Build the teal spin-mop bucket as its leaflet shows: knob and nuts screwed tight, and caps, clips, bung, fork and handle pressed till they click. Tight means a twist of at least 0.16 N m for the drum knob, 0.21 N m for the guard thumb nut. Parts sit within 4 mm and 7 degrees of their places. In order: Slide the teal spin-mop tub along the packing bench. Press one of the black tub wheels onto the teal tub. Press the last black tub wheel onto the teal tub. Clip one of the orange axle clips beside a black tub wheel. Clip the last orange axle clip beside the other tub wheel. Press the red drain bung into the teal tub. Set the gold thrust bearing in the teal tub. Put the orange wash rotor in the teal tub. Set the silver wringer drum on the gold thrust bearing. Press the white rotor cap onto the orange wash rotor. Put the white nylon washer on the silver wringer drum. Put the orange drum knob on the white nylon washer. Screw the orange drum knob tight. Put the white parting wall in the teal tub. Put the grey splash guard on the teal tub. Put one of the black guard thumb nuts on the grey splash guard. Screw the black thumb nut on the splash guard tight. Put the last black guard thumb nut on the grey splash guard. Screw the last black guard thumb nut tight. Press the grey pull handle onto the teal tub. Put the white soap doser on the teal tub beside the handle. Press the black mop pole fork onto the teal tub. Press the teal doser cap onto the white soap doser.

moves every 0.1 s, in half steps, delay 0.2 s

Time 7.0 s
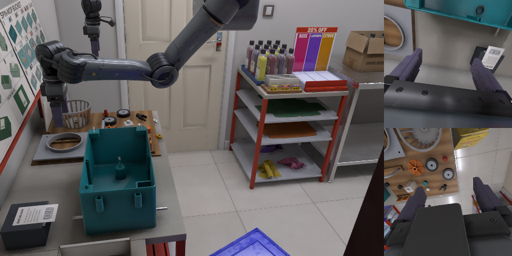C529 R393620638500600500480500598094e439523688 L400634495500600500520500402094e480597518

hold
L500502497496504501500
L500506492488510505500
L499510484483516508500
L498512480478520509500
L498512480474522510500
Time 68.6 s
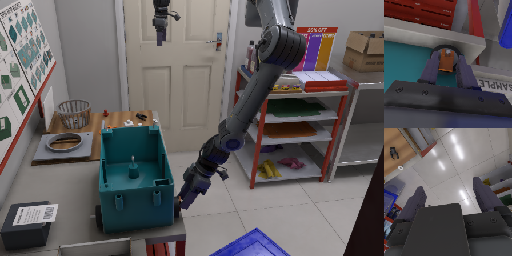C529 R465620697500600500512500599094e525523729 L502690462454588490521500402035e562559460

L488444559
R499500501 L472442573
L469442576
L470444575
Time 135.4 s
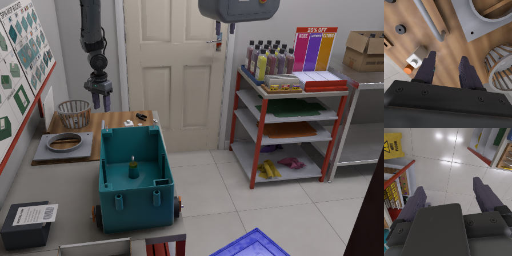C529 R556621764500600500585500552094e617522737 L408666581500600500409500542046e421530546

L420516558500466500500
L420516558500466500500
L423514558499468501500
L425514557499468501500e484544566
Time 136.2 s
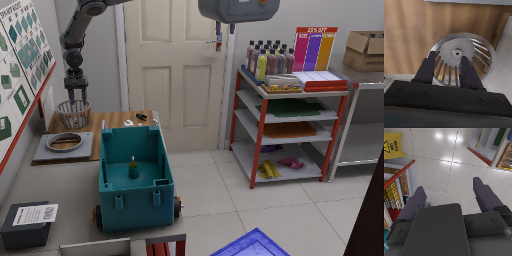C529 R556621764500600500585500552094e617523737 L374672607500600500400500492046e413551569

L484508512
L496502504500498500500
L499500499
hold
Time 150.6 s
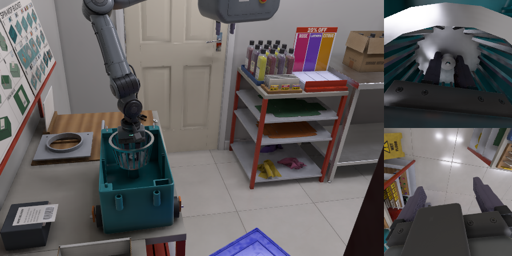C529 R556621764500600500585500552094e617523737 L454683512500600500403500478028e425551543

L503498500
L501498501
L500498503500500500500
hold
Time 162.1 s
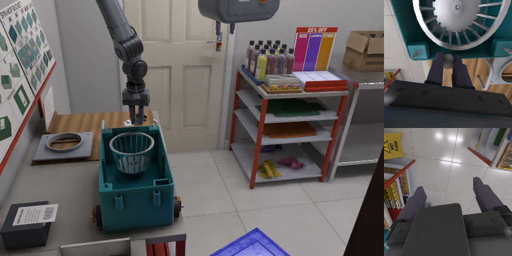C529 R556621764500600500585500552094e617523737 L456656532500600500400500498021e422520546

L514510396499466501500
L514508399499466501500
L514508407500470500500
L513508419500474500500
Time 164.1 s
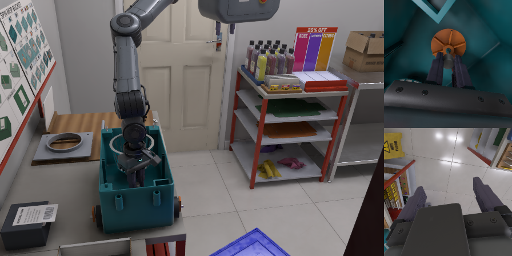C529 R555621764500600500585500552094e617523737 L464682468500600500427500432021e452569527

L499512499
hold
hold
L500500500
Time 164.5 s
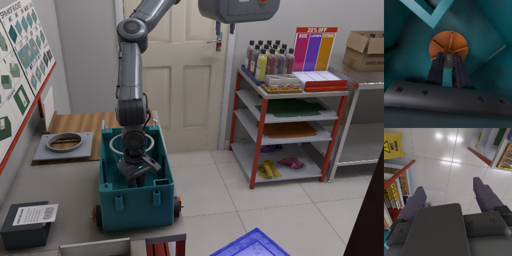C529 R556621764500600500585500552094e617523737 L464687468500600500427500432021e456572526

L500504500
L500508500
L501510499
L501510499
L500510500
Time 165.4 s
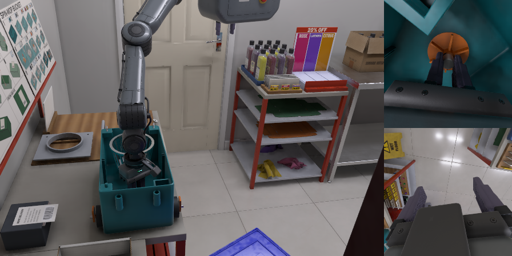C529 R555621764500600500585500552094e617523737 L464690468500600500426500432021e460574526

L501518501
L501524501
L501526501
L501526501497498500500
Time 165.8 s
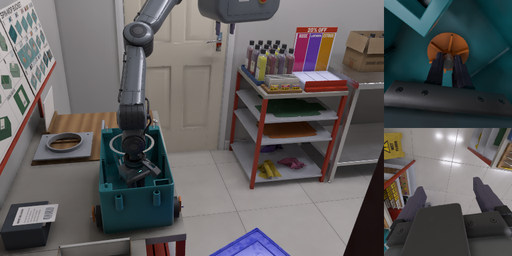C529 R555621764500600500585500552094e617523737 L464691468500600501426501432021e461574525

L501524501
hold
L500518503
hold
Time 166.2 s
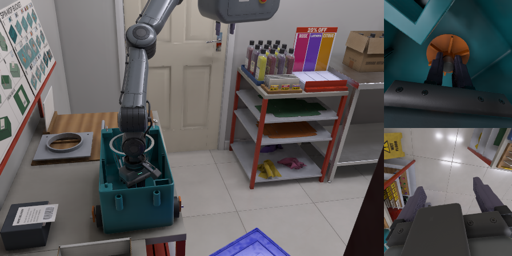C529 R555621764500600500585500552094e617523737 L464692468500600500427500432021e464576525

hold
L500510503
L500504503500500500510
L500502503500500500500
hold
L499502501
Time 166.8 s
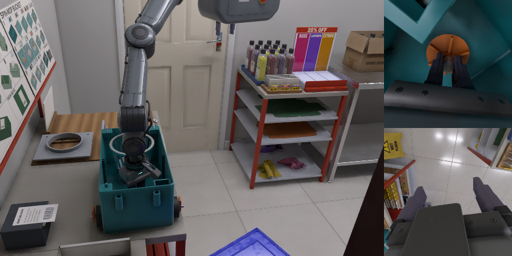C529 R555621764500600500585500552094e617523737 L464692468500600500427500432021e463576525

hold
hold
L500482500
L500462500500500500513e458480508
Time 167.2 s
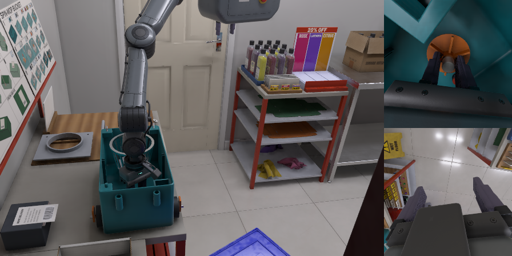C529 R556621764500600500585500552094e617523737 L464693468500600500427500432031e463576525

L497450505
L499444517501498501500
L501432537504492502500
L500424554504490502500
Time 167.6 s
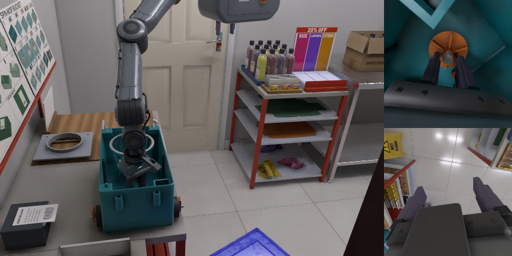C529 R555621764500600500585500552094e617523737 L464686468500600500427500432031e454571527

L499426562503490503500
L499434562505490503500
L501448558505490503500
L499460559503490503500
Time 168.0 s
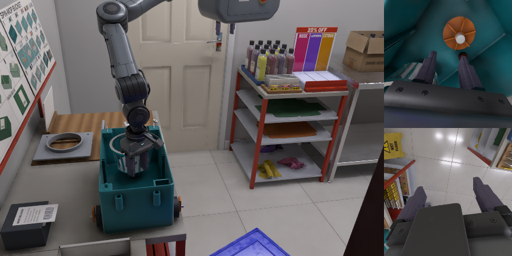C529 R555621764500600500585500552094e617523737 L464669479498600501432499427044e438558532

L500468575504486504500
L499470589505484506500
L502472598507482505500
L500474602505482506500
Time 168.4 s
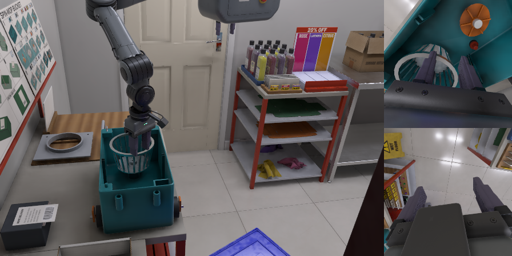C529 R555621764500600500585500552094e617523737 L464659493494600503439499421044e429547537

L498476603505482506500
L500478599505482506500
L499486589505484506500
L501496579504486504500
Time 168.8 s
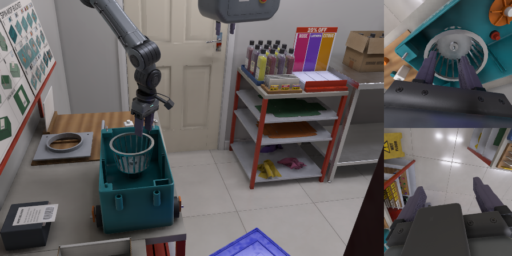C529 R556621764500600500585500552094e617523737 L464653516489599506450499413044e424537542

L500506575503486506500
L498516579503486506500
L500522581503486506500
L500526581503486506500
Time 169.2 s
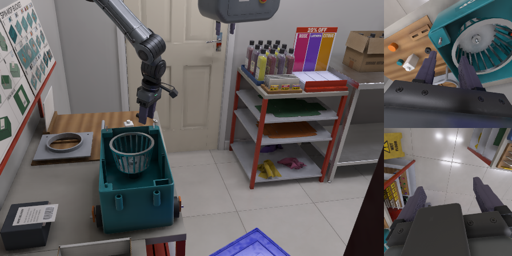C529 R555621764500600500585500552094e617523737 L464652534483598506461499408044e422534543

L500530584503484506500
L499534589501484507500
L499538595501484507500
L500540596501482507500
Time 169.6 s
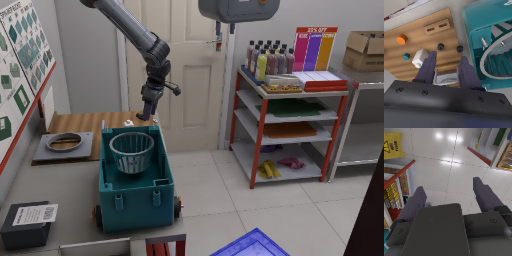C529 R556621764500600500585500552094e617523737 L464657553478597506472500404044e423540543

L500540596501482507500e513578518
L500540596500482508500
L497540596500482508500
L500540596501482507500
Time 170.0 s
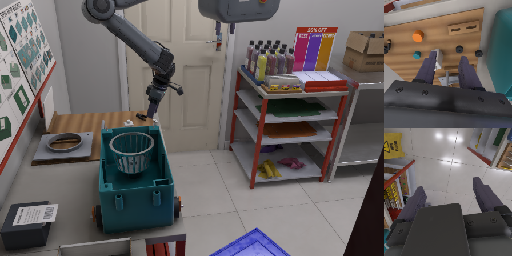C529 R556621764500600500585500552094e617523737 L465666574472596503485499401044e426555545

L497538596501484507500
L500538596501484507500
L500540594500482508500
L500540594501482507500
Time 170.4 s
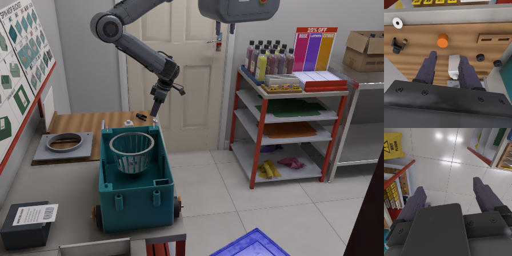C529 R556621764500600500585500552094e617523737 L465675596466594499499499400044e430572551

L501538591501484507500
L500534584500484506500
L500526569501488504500
L502518547501492504500
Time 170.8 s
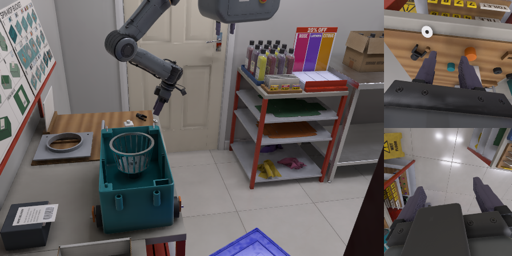C529 R556621764500600500585500552094e617523737 L465684617461592494512499401044e441590558

L499510523
hold
hold
hold
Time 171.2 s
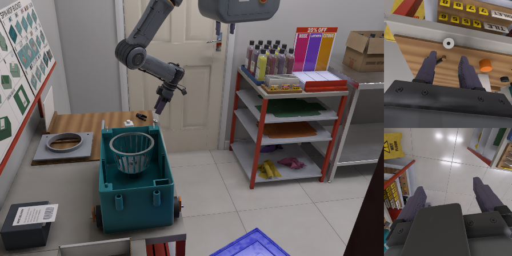C529 R556621764500600500585500552094e617523737 L465688628458591492519500402044e447598566

L496516501
L492536500500498500500
L490544498501498501500
L489544499501498501500
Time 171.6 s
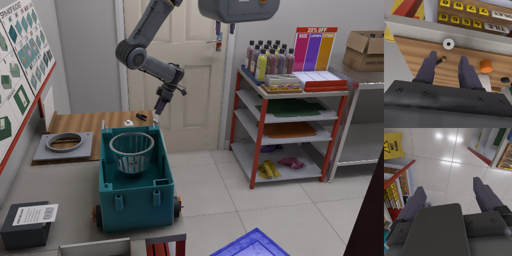C529 R555621764500600500585500552094e617523737 L464690628459591492519500402044e448598565

L489540499501498501500
L494530500501500501469e510506502
L496516498e501502501
L497504500e499500499
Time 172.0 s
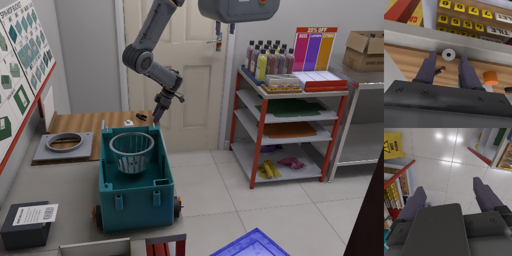C529 R556621764500600500585500552094e617523737 L462700628458590492521501402044e454602565

Le500500497
hold
hold
hold
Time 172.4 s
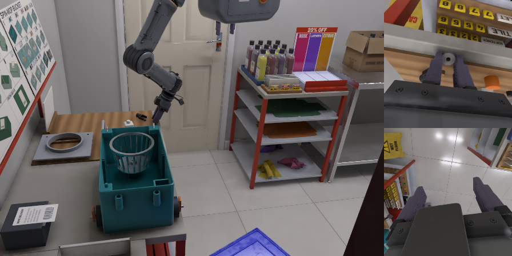C529 R556621764500600500585500552094e617523737 L462702627457590492520501402024e454602565

hold
L500478500
L500456494499502499500
L495454470499512496500
L495462440500524494500
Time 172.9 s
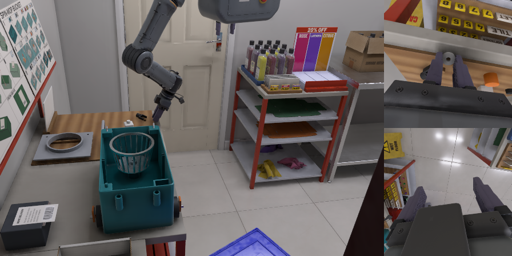C529 R556621764500600500585500552094e617523737 L462698627458590492520501402023e453602565

L494464422500530492500e448426436
L493460417501532489500
L495458416499534490500
L496460412499536490500
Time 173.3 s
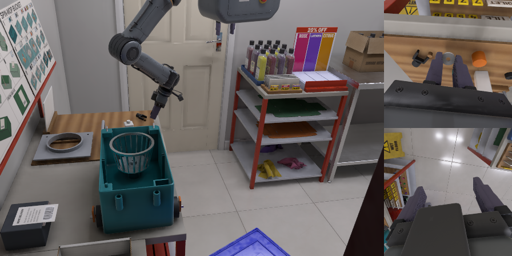C529 R556621764500600500585500552094e617523737 L460689614462592500502500400023e444590554

L495460413499536490500
L495460413498534491500
L496460415498534491500
L496460415496534490500
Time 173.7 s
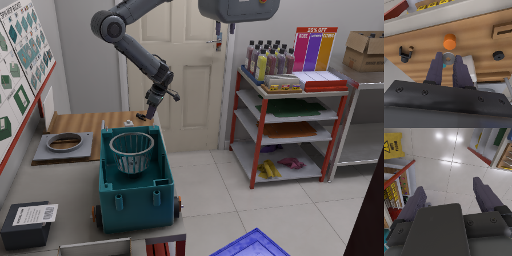C529 R555621764500600500585500552094e617523737 L459680595470595508475500403023e432568544

L494460412495534491500
L496460412495534491500
L496460412495534491500
L495458410493534493500
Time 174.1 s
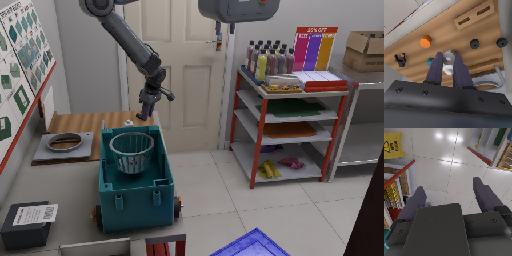C529 R555621764500600500585500552094e617523737 L458671575480597512450500413023e425548543

L495458410493534493500
L496460412493534493500
L495468419495532494500
L496476426495528494500
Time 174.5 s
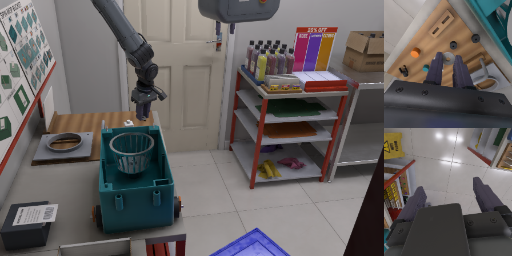C529 R556621764500600500585500552094e617523737 L457661555489599511429500430023e420532547

L497486433493526495500
L495496437495524497500
L496504439495522497500
L497506436492524497500
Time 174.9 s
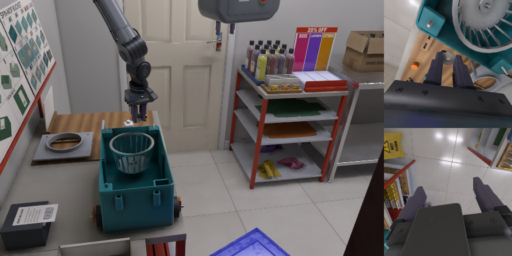C529 R555621764500600500585500552094e617523737 L456656539495600509415500447023e418526550

L495510429492528497500
L494518422492530497500
L497536425493526498500
L496552439493522498500
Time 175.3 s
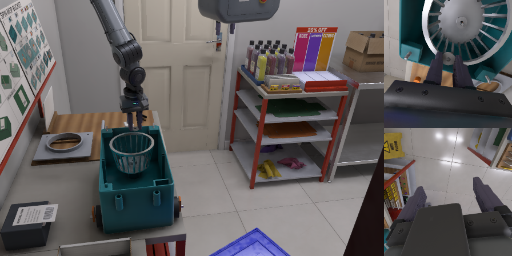C529 R555621764500600500585500552094e617523737 L454658524499600504406501465023e419528549

L499554466494514500500
L498546489
L499526499
hold
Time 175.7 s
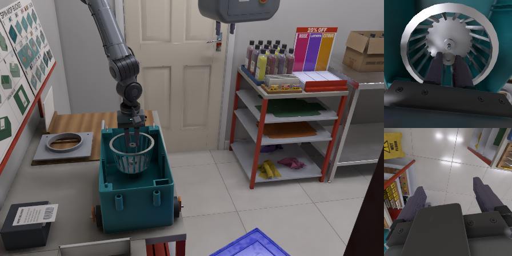C529 R556621764500600500585500552094e617523737 L454669513500600500402500478023e423537543

L499500501
hold
L500502500
L500516500
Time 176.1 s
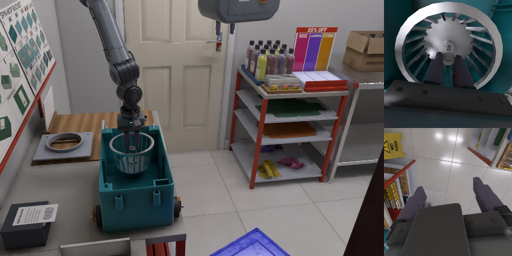C529 R556621764500600500585500552094e617523737 L454671513500600500402500478023e424539542

L500532500
L503534500
L500526500
L500514500
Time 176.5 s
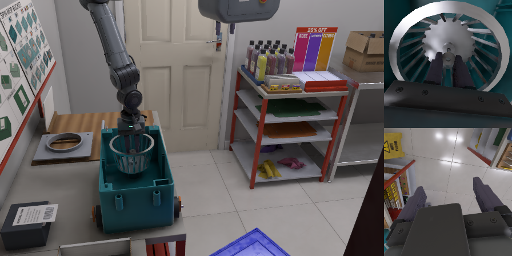C529 R556621764500600500585500552094e617523737 L454676513500600500402500478023e425542541

hold
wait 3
L500500500
L500504500
L499510499
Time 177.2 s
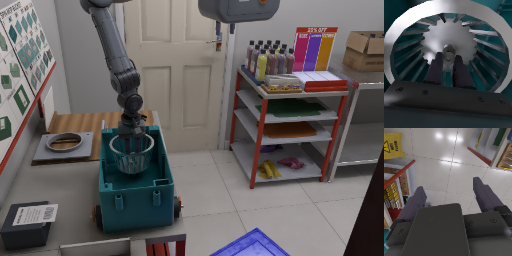C529 R556621764500600500585500552094e617523737 L454678513500600500402500478023e426544540

L500512500
L500510500
L500510500
L500512500
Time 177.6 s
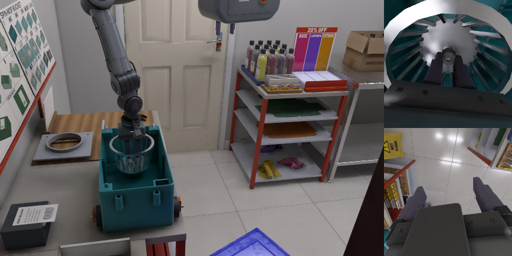C529 R556621764500600500585500552094e617523737 L454680513500600500402500478023e427545540

L500512500
L500510500
L500510500
L499510501
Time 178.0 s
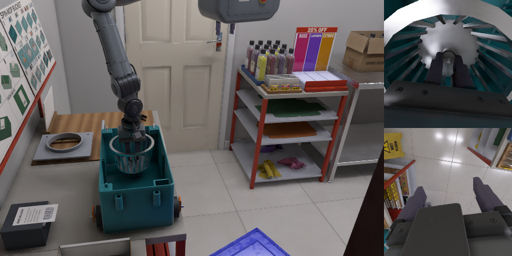C529 R556621764500600500585500552094e617523737 L454683513500600500402500478023e428547539

L500500500
hold
hold
hold
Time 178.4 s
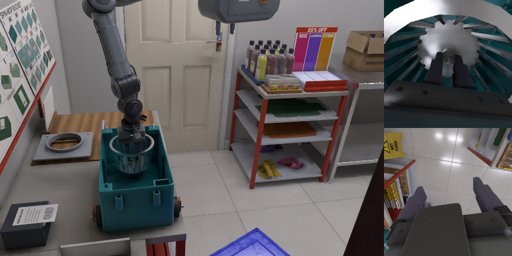C529 R556621764500600500585500552094e617523737 L454683513500600500402500478023e428548539

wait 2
L499502501
hold
L500502503
L500500503
L498500504
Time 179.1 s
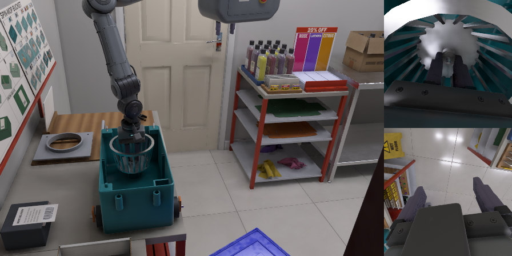C529 R556621764500600500585500552094e617523737 L453684513500600500402500478023e428548539

L497500503
L497500500
hold
L500500497
hold
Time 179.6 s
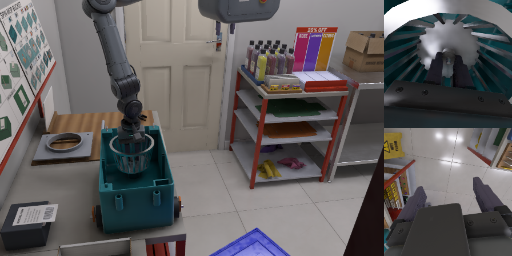C529 R556621764500600500585500552094e617523737 L453684513500600500402500478023e428548539

L501500499
L503500500
L504500502
L503500503
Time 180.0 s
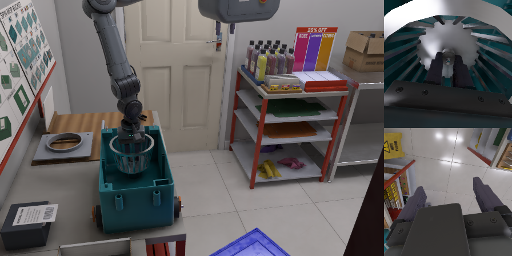C529 R556621764500600500585500552094e617523737 L453684513500600500402500478023e428548539

L501500504
hold
hold
L499500501
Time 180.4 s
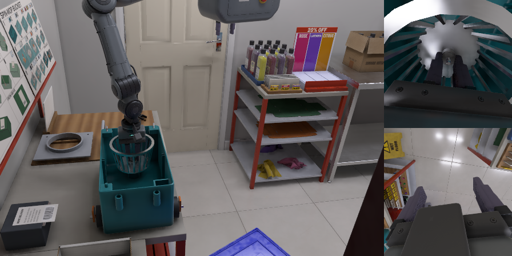C529 R555621764500600500585500552094e617523737 L454684513500600499402500478023e428548539

hold
hold
L500502500
L500504500
L500506500
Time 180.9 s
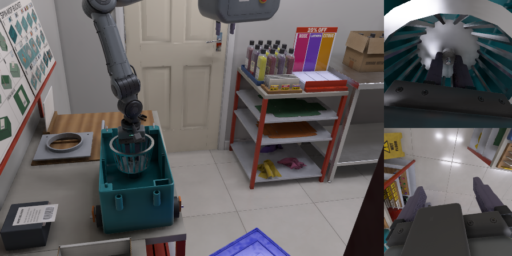C529 R556621764500600500585500552094e617523737 L454684513500600500402500478023e428548539

hold
L500500500
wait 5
L500500500500500500510
hold
hold
hold
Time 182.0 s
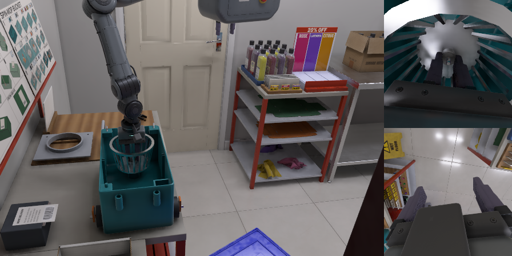C529 R556621764500600500585500552094e617523737 L454684513500600500402500478023e428548539

hold
hold
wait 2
L500474500
L500448500
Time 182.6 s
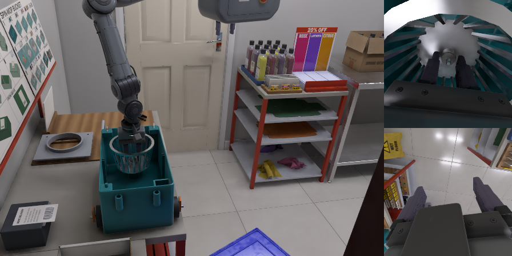C529 R556621764500600500585500552094e617523737 L454684513500600500402500478033e428548539

L497430500
L500420503
L502418523500496500500
L500424545500492500517
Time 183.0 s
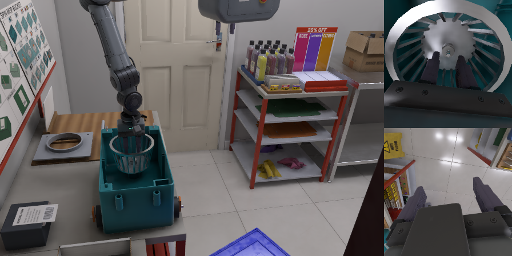C529 R556621764500600500585500552094e617523737 L454674513500600500402500478033e425541541

L502448568501488499500
L503472581503486500500
L505490581501486501500
L503498575500486500500
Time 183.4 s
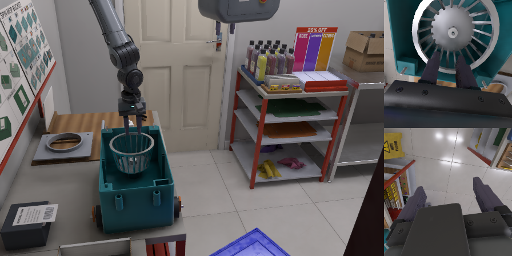C529 R555621764500600500585500552094e617523737 L454658522500600499404500473037e419528549

L502502571501488499500
L502506571501488499500
L501520577500488500500
L502534584500486500500
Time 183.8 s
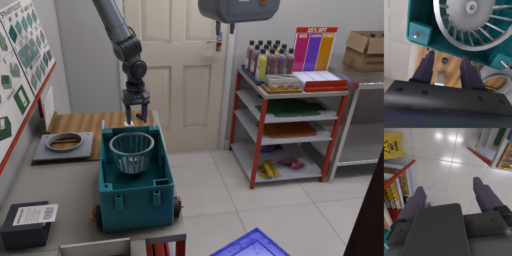C529 R555621764500600500585500552094e617523737 L455657539500600500407500463050e417523553

L504542588500484500500
L503546591500484500500
L503548591500486500500
L502550589500486500500
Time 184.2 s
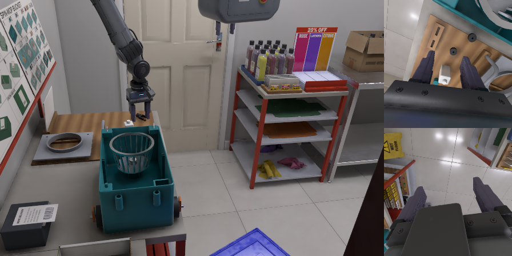C529 R556621764500600500585500552094e617523737 L455664557500600500412500453050e418527551

L501548588500484500500
L502546587499484499500
L503544581499486499500
L503540575500488500500
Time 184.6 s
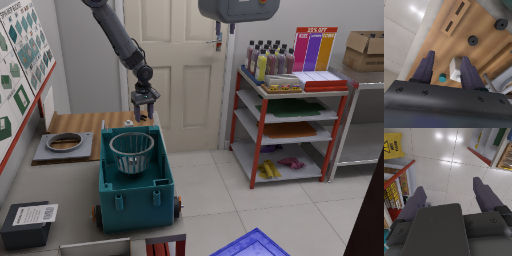C529 R556621764500600500585500552094e617523737 L456675578500600500418500443050e421542547

L502532560500490500500
L502524541500492500500
L502512520
hold
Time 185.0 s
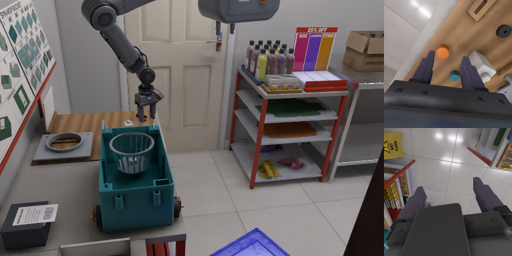C529 R556621764500600500585500552094e617523737 L457683594500600500424500435050e425559548

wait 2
L500500500
hold
L500510500
L500528500
